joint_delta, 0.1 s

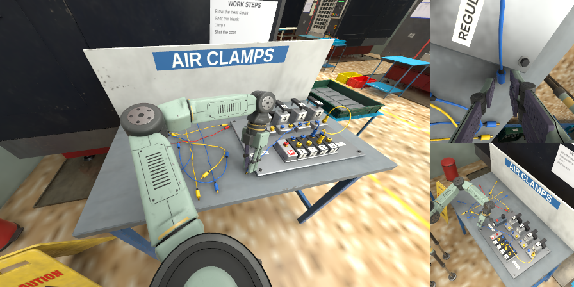R joints -31 104 88 106 56 99 -19, 578 -165 35, -37 10 -93, -79 -56 25, 24. Torso joints 610. Base. Head -4 44. Camera 237 -5 494, 72 -5 -69, -7 -100 0

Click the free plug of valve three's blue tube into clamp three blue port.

R504496509501507497499476 B500500500
